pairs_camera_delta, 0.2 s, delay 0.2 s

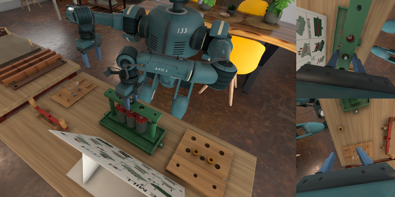R -268 -184 785, -5 70 71, -53 59 -61, 67. L -69 19 656, -2 70 71, 53 -60 61, 40. Base. Camera 1475, 5 -70 -72

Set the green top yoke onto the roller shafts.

R: position x=+0 y=-1 z=+0 | L: position x=-1 y=+2 z=+4 rotation rx=+0.0 ry=-0.4 rz=+0.4 grip=-10 | base forward=+0 left=+0 turn_left=+0.0
